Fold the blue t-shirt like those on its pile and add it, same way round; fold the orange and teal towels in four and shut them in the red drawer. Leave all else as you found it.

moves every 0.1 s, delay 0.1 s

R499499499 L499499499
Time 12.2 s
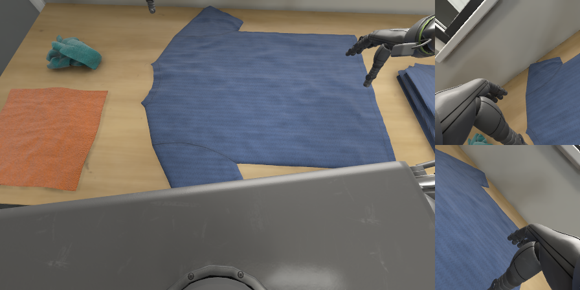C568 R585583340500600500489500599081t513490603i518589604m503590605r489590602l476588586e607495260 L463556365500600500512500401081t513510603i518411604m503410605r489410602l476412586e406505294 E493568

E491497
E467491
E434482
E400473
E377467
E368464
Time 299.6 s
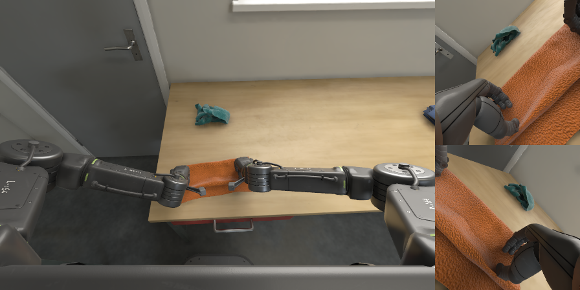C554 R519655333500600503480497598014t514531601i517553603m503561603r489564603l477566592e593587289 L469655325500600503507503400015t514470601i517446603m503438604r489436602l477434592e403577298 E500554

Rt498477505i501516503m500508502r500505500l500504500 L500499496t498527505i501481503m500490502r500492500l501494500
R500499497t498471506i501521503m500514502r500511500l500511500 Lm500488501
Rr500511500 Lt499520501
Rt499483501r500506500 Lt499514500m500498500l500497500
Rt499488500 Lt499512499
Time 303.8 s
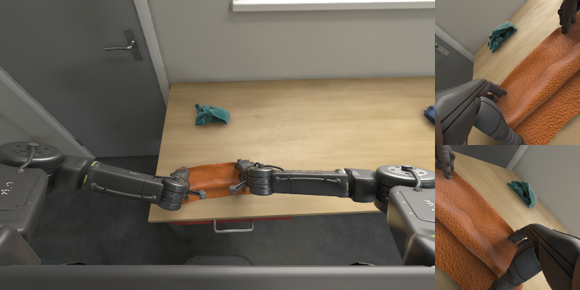C554 R520656328500600500480501598081t513489603i517589604m503593604r489590602l477588586e594587287 L469656321500600499507499400081t513511603i517410604m504404604r489410602l477414587e403578297 E500554

R501501495m500494502 L500502494500500500500m500510502
Rm500494502 Lm500510502l500498499
Ri501501500m500494502 Lm499510502
Ri500501500
Rm500494501 Lm499509502
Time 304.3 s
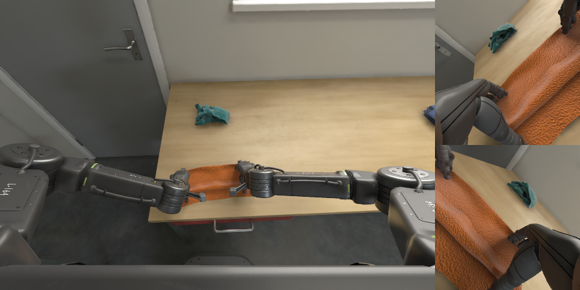C554 R520656327501600500480500598081t513489603i518589604m503591605r489590602l477588586e594587287 L469656320500600500507500400081t513510603i518412605m504408605r489410602l477413586e403579297 E500554

Rm500494501 Li500499500m500509502
Rm500494501 Lm500509502
Rm500494501
Li500498499m500509501 B499500500
B490500500
B475500499
B459500499
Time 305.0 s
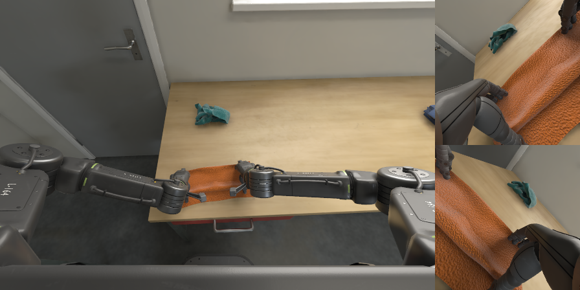C554 R520656327501600500480500598081t513489603i518589604m503590605r489590602l477588586e594587285 L469656319500600500507500400081t513511603i518413605m503410605r489410602l477412586e403578295 E500554

Lm500509502 B449500499
Li500497499 B446500499
Lm500507502 B451500499
Rm500497501 Li500497499 B461500500
Rm500498501 Lm500503502 B476500500
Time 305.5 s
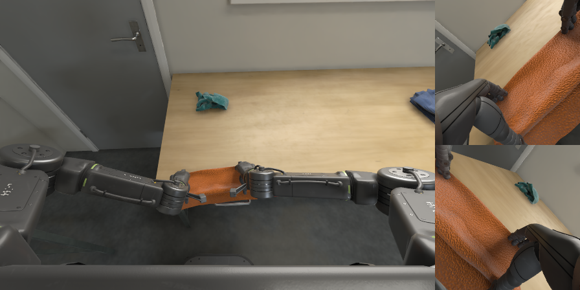C554 R520655328501600500480500598081t513489603i518589604m503586606r489590602l477588586e594587288 L469655320500600501507501400081t513511603i518412605m503415606r489410602l477412586e403579298 E500554

Rm500499501 Lm499503501
Lm499502501
Rm500499500
Rm500502500 Lm500500501
Rm499504500 Lm500497500
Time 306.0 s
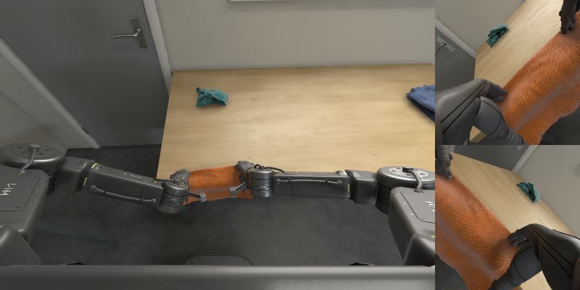C554 R520655327500600500480500598081t513489603i517589604m504584606r489590602l477588586e594587287 L469655320500600501507501400081t513511603i518411604m503417606r489410602l477412586e402579297 E500554

Rm499505500 Lm501495500
Rm499505500 Lm501495500
Rm499505500 Lm501494500
Rm499505500 Lm500494500
Lm500494500
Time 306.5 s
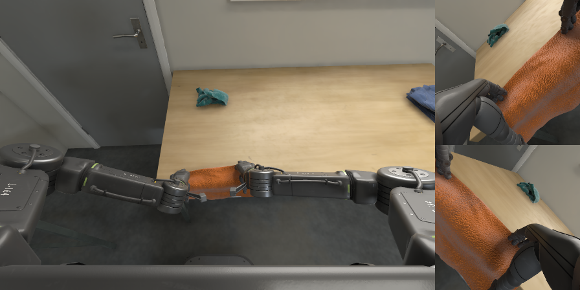C554 R520655327500600500480500598081t513489603i517589604m503588606r489590602l477588586e594587287 L469655320500600501507501400081t513511603i518411604m503414606r489410602l477412586e403579297 E500554

Lm500495500
Rm500502500
hold
R500500500500500500500m500501500 L500500500500500500500
hold
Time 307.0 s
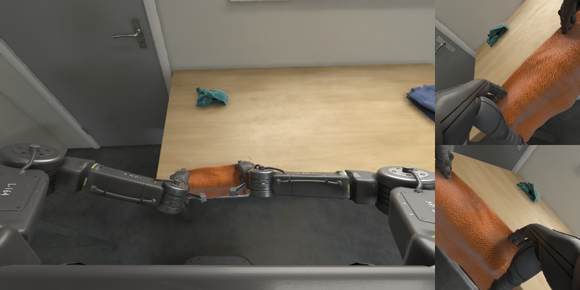C554 R520656327501600500480500598081t513489603i517589604m503591605r489590602l477588586e594587287 L469656320500600500507500400081t513511603i518411604m504408605r489410602l477412586e403579297 E500554

Rm501500500 Lm500500501
Rm501499500 Lm500501500
Lm500502500
Rm500499500
Rm500498500 Lm500502500
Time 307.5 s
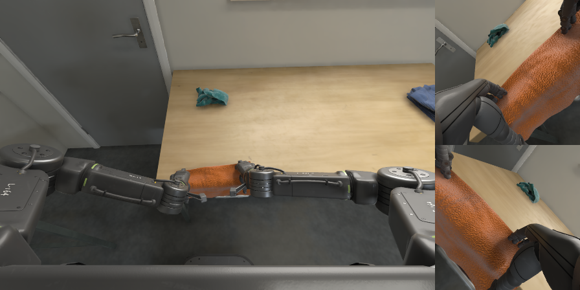C554 R520655327501600500480500598081t513489603i517589604m503591605r489590602l477588586e594587286 L469655319500600501507501400081t513510603i518411604m503408605r489410602l477412586e403579296 E500554

Lm500503500
hold
hold
Lm500502501
Rm500498501
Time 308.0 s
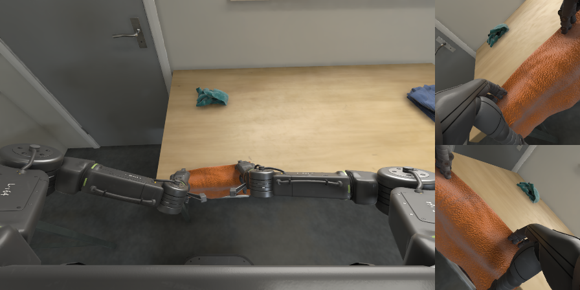C554 R520656327500600500480500598081t513489603i517589604m503590605r489590602l477588586e595587286 L469655319500600501507501400081t513510603i518411604m504410605r489410602l477412586e403579296 E500554

R500500501 L500501502
R500501504 L499501505
R499501508499501500500 L499502510499501500500
R499501512498501500500 L499502513498501500500
R499501514498502500500 L499502517497502500500
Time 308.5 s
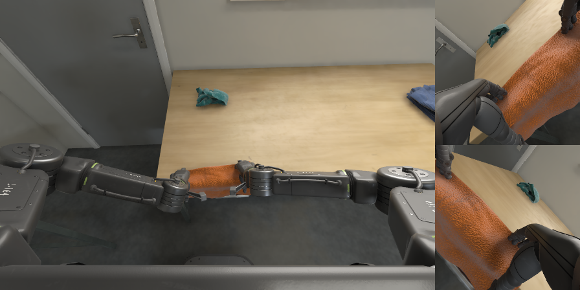C554 R520655328500600500480500598081t513489603i517589604m503588606r489590602l477588586e594587287 L469655321500600501507501400081t513510603i518411604m504412605r489410602l477412586e403578297 E500554

R500501515498502499500m500501500 L499502518m499499500
R500501516498502499500m500502500 L499502518497502499500m499498500
R500501516497502499500m500503500 L498502518m500497500
R499502516 L498502518497502499500m500496500
R499501515497501500500m500503500 L498502518
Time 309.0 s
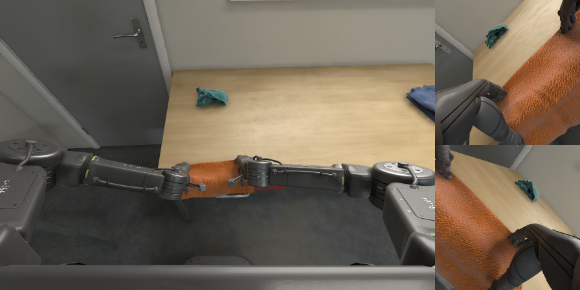C554 R519655334501600498482502598081t513489603i518589604m504588605r489590602l477588586e592587290 L469655328500600499504499400081t513511603i518411604m503413605r489410602l477412586e403576298 E500554

R499502515497501500500m499503500 L499502518497502500500m500496501
R499502515497502500500m499503500 L499502519497501500500m500496501
R500502515m499503500 L499502519497501500500m500496501
R500502515498502500500m500503500 L498503519497501500500
R500502515497502500500m500503500 L498503518497502499500m501497500
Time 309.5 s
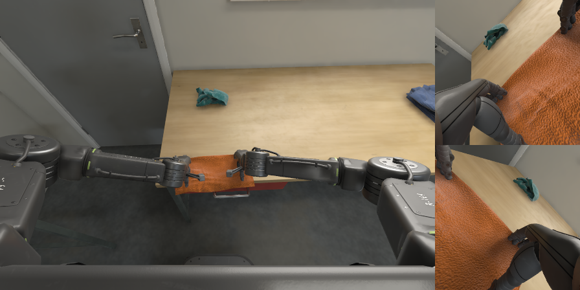C554 R519655340501600496484504599081t513489603i517589604m503589605r489590602l477588586e589586293 L469655335499600497502497400081t513511603i518411604m503410605r489410602l477412586e404575300 E500554

R499502515 L498503518496502499500
R499502516497501499500 L498503518
R500502516497501499500 L498502518496501500500
R500502516497502499500 L498503518496502500500
R500503515 L498503518m500499501
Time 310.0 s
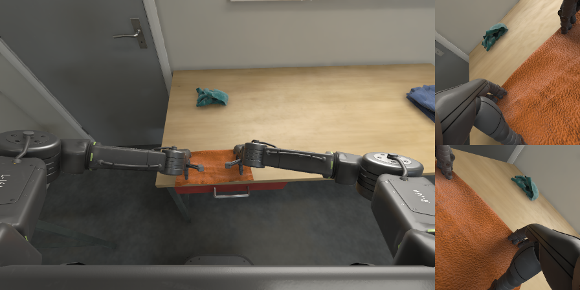C554 R519655346501600494486506599081t513489603i517589604m503590605r489590602l477588586e587585295 L468655342500600494500494400081t513511603i518411604m504409605r489410602l477412586e405573302 E500554

R500503515497502500500m500502501 L499503518497502500500
R500503515 L499503518497501500500
R500503513497501500500 L499504516497501500500
R499503511497501500500 L499504513497501499500
L499504508m499496500
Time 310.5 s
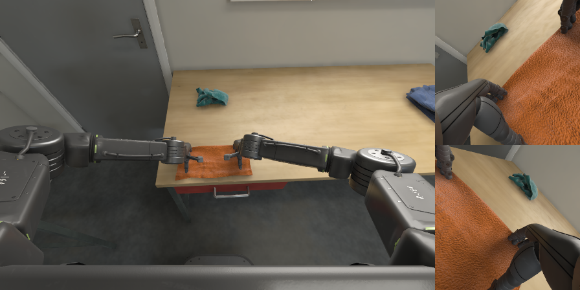C554 R519655352501600492488508599081t513489603i517589604m503589605r489590602l477588586e584585298 L468654349499600492498492400081t513511603i518411604m504412606r489410602l477412586e407572304 E500554

Rm500504500
Lm499496499
R501504500m500505500 Lm499496499
hold
Lm500496500
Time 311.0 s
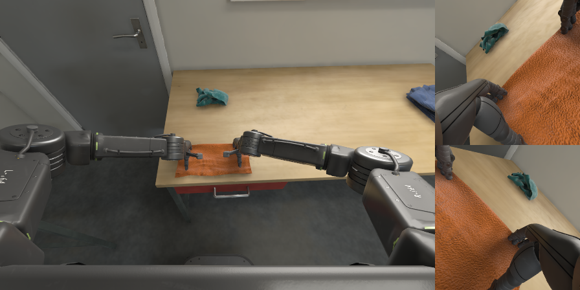C554 R518654354501600491489509599081t513489603i517589604m504590605r489590602l477588586e583584298 L468654351500600491497491400081t513511603i518411604m503410605r489410602l477412586e407572304 E500554

R501499500t500505501i500491501m500495500r501493500l500496502 L499499500t500495501i500505501m500506500r500506500l500504502
R500491500500500500500t500511501i500486501m500488500r501488500l500492504 L499490500499500500500t500489501i500511501m500512500r500511500l500508504
R501478501502499500500t500512501i500486501r500487500l500492504 L499478501501501500500t500488501i500512501m500513501r500511500l500508504
R501463502505497500500t500513500i500490500m500488500r500488500l500494503 L498463502504502500500t500487500i500512500m500513501r500511500l500506503
R503454505507495501500t500505500i500495500r500494500l500493502 L494454507507504500500t500495500i500502500m500502500l500505502e485476498
R506453513508492502500t500505500i500497500m500495500r500496500l500496501 L489453515508506499500t500483499i500508500m500505499r500507500l500507502e482472496
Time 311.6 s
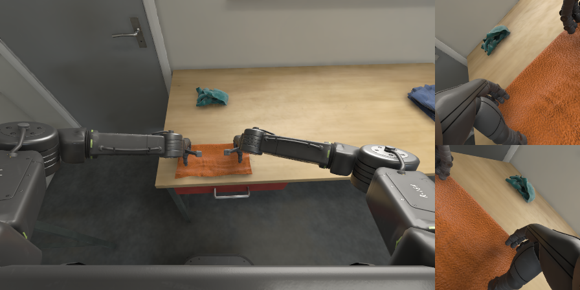C554 R519649353501600493488507599061t513502605i517574606m504578605r490575602l477580590e585582296 L467649350500600492497492400061t513498605i518424605m503423605r489422602l476421590e405569302 E500554

R510456522508491502500t500502500i501500500m499500500r500497500l500496501 L484456524509508499500t500497500i500503500m500504500r500502500l500503501
R512460528508490502500t500511500i500496500m500499500r500499500 L481460530508508499500t500489499i500506500m500504500r500502500l500503500
R511465527507492501500t500502500i500499500m500498500e510478504 L481465530507507499500t500504500i500501500
R510470522505494501500t500508500i500495500m500496500l500499500 L483470526506505499500i500499500m500501500
R507478515504496501500t500497500i500501500m500497500 L487478518i500499500
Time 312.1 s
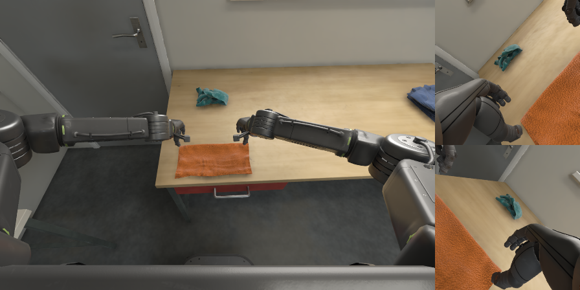C554 R522632362499600504476496597047t513511605i518569605m503573605r490571602l477574592e591574297 L462632360501600503487503401044t513486604i518431606m503429605r489428602l477427592e398559300 E500554

R504487508i500502500 L493487509503502500500t500503500
hold
R501498501
L500500500500500500500
L500500499
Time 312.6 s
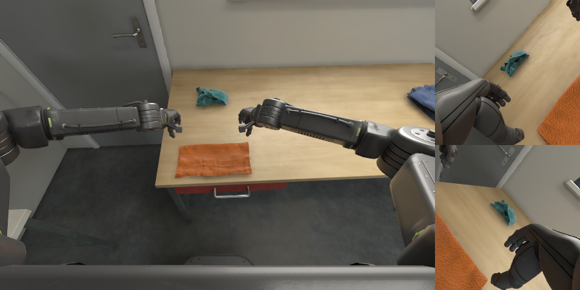C554 R524627366498600507473493596049t513509605i518571605m503571605r490571602l477573592e593570298 L459626365501600507484507402050t513492604i518430605m503429605r489428602l477428591e396556299 E500554

hold
hold
hold
hold
R500500498
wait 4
B505500500
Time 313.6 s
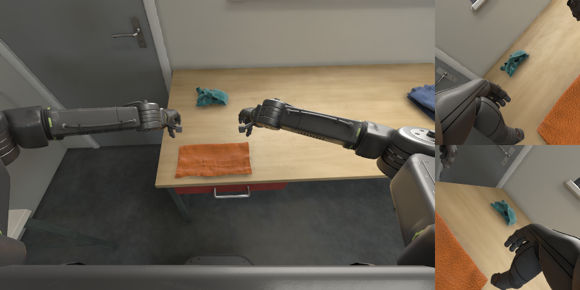C554 R524627366498600507473493596049t513508605i518571605m503571605r490571602l477573592e593570298 L458627365501600507484507401050t513492604i518430606m503429605r489428602l477428591e396556299 E500554

B515500500
B526499500
B535499500
B542499500
B547498500
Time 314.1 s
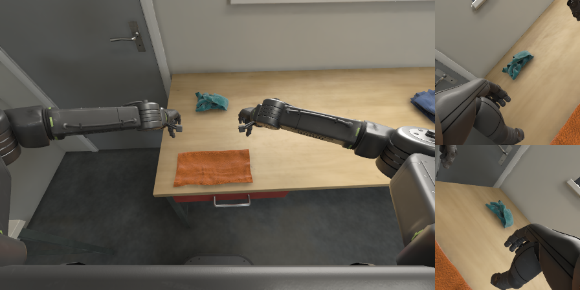C554 R524627367498600507473493596049t513508605i518571605m503571605r490571602l477573592e592571297 L458627366501600507484507401050t513492604i518430606m503429605r489429602l477428591e396556298 E500554

B550498500
B551498500
B549499500
B544499500
B538499500
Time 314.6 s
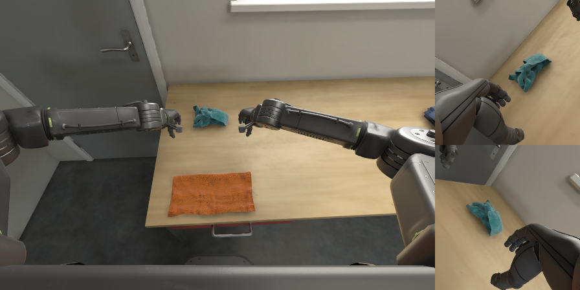C554 R524627366498600507473493596049t513508605i518571605m503571605r490571602l477573592e592570295 L458627365501600507484507401050t513492604i518430606m503429605r489429602l477428591e396556296 E500554

B530499500
B520499501
B509500500
hold
hold
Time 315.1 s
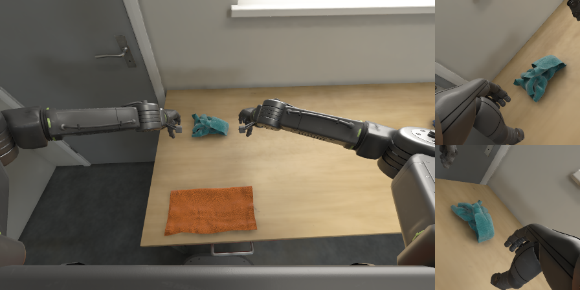C554 R524627365498600507473493596049t513508605i518571605m503571605r490571602l477573592e593570296 L458627364501600506484507401050t513492604i518430606m503429605r489429602l477428591e395556297 E500554

hold
hold
hold
hold
hold
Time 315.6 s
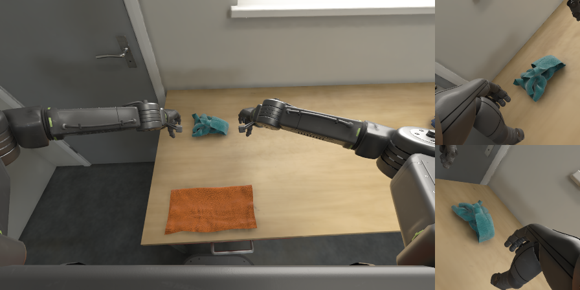C554 R524627366498600507473493596049t513508605i518571605m503571605r490571602l477573592e593570298 L458627365501600506484507401050t513492604i518430605m503429605r489429602l477428591e396556299 E500554

hold
B501498497
B505492485
B510482467
B515472451
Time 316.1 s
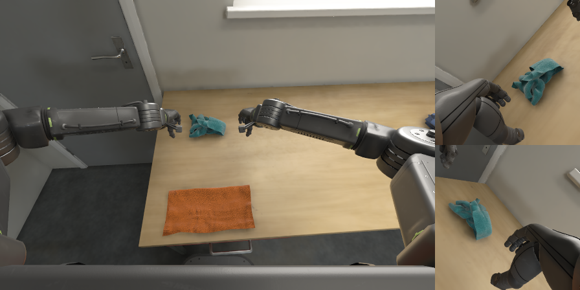C554 R524626367498600507473493596049t513508605i518571605m503571605r490571602l477573592e593571299 L459627366502600507484507401050t513492604i518430606m503429605r489429602l477428591e396556298 E500554

B518466441
B519465440
B516469446
B512477459
B507488477
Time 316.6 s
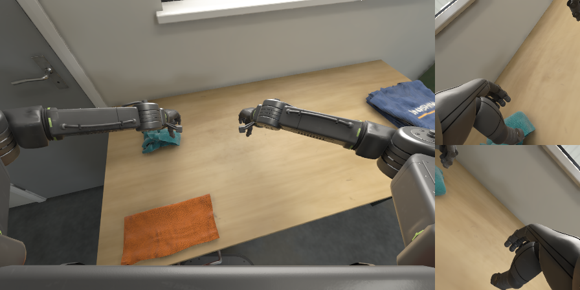C554 R523627365497600507473493596049t513508605i518571605m503571605r490571602l477573592e588570297 L458627364501600506484506401050t513492604i518430605m503429605r489429602l477428591e392556295 E500554

hold
hold
hold
hold
hold
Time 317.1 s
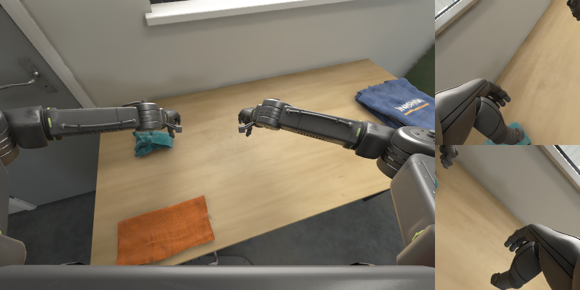C554 R524627366498600507473493596049t513508605i518571605m503571605r490571602l477573592e594570298 L459627365502600507484507401050t513492604i518430606m503429605r489429602l477428591e397556299 E500554

hold
hold
hold
hold
hold
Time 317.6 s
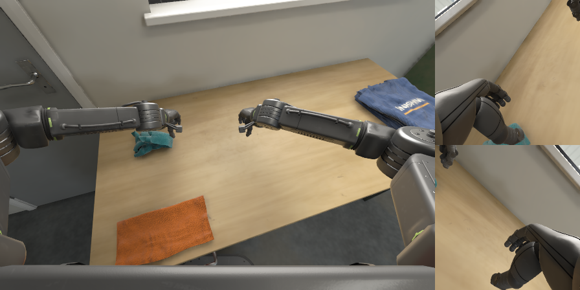C554 R524627366498600507473493596049t513508605i518571605m503571605r490571602l477573592e593570298 L459627365501600507484507401050t513492604i518430605m503429605r489429602l477428591e396556299 E500554

hold
L491499500500501500500t500496500i500503500m500503500r500503500l500504500
L480499501500503501500t500495500i500505500m500505500r500505500l500505500
L464499503500506501500t500496500i500501500m500501500
L452499505500508502500t501485498i500507499m500504499
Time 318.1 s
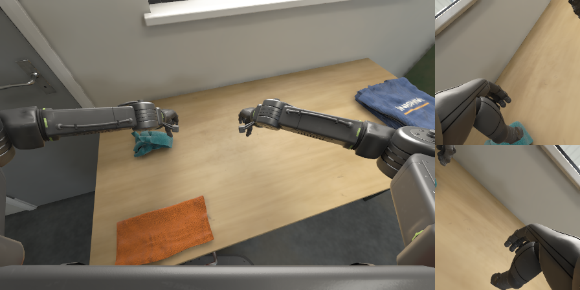C554 R524627366498600507473493596049t513508605i518571605m503571605r490571602l477573592e592570298 L455627366501600507483507402043t513488604i518433606m503433605r489432603l477432592e394556298 E500554

L444499506500509502500t500496500i500503500m500501500e479486481
L440499507500510502500t501487498i500509499m500505500
L440499508500512502500t499507501i500498501m500500501
L440499510500513503500i500497500
L441500513500513503500e494492493
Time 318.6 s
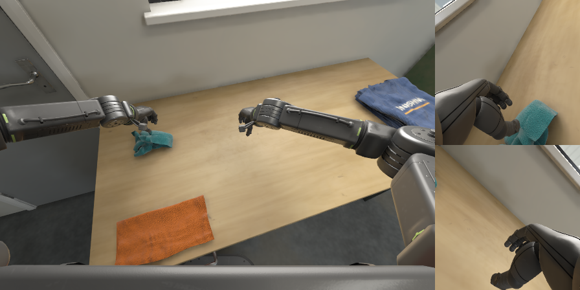C554 R524626366498600507473493596049t513508605i518571605m503571605r490571602l477573592e593570298 L433626369499600506469505405032t513481604i518438606m503436605r489433603l477433592e386550290 E500554

L442502516500513504500e498503498
L446510519500513505500
L452519520499512505500
L464524517499510504500
L477525513499508503500
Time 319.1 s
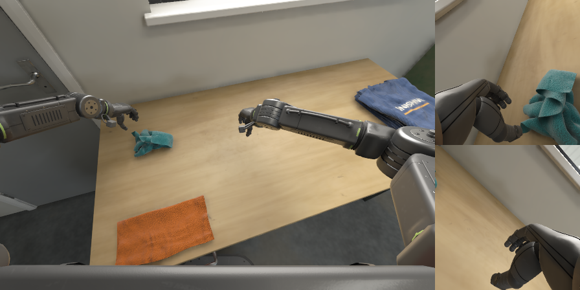C554 R524627366498600507473493596049t513508605i518571605m503571605r490571602l477573592e593570298 L411631376495600505453502412040t512487605i518435605m503434606r489433603l477433592e386552289 E500554

L488518508
L495510503500503502500
hold
hold
hold
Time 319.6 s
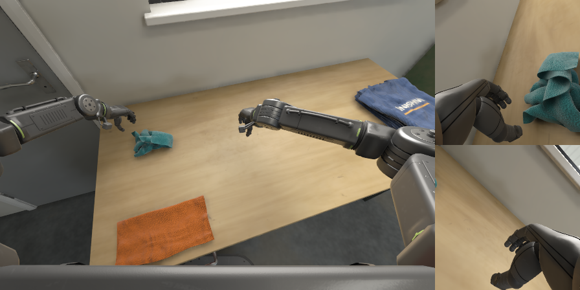C554 R524627366498600507473493596049t513508605i518571605m503571605r490571602l477573592e593570298 L406637379492600504447500415040t512487605i518435605m503434606r489433603l477433592e389560292 E500554

hold
hold
L502498499
L503498498
hold
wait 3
